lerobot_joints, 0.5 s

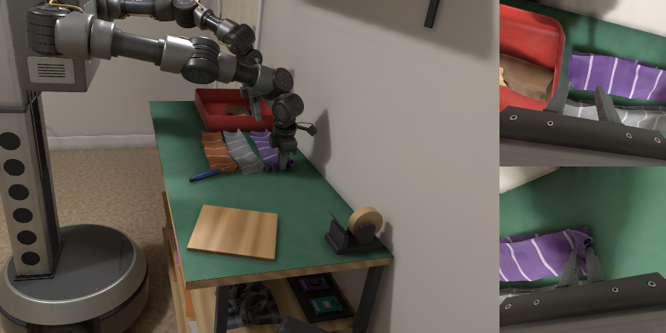R joints 85 6 -133 24 -51 43 -56, 721 -242 16, 8 19 -98, 6 -98 -19, 12. L joints 96 -10 -126 46 -57 20 -23, 687 18 87, 21 -4 -98, 4 -100 5, 42. Torso joints 676. Base. Camera 327 -1428 608, 21 87 -44, 98 -20 8
{"right_j1.pos": 84.8, "right_j2.pos": 5.8, "right_j3.pos": -132.8, "right_j4.pos": 24.0, "right_j5.pos": -50.9, "right_j6.pos": 42.8, "right_j7.pos": -56.3, "right_grip.pos": 11, "left_j1.pos": 96.5, "left_j2.pos": -10.3, "left_j3.pos": -126.0, "left_j4.pos": 46.5, "left_j5.pos": -57.3, "left_j6.pos": 19.7, "left_j7.pos": -22.8, "left_grip.pos": 38, "t1.pos": 676.1, "forward.pos": 0.0, "left.pos": 0.0, "turn_left.pos": 0.0}

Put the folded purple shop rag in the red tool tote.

{"right_j1.pos": 84.4, "right_j2.pos": 5.5, "right_j3.pos": -133.8, "right_j4.pos": 23.1, "right_j5.pos": -49.9, "right_j6.pos": 44.3, "right_j7.pos": -55.7, "right_grip.pos": 6, "left_j1.pos": 96.4, "left_j2.pos": -10.4, "left_j3.pos": -126.1, "left_j4.pos": 46.2, "left_j5.pos": -57.2, "left_j6.pos": 19.8, "left_j7.pos": -23.0, "left_grip.pos": 38, "t1.pos": 675.9, "forward.pos": 0.1, "left.pos": 0.0, "turn_left.pos": 0.0}
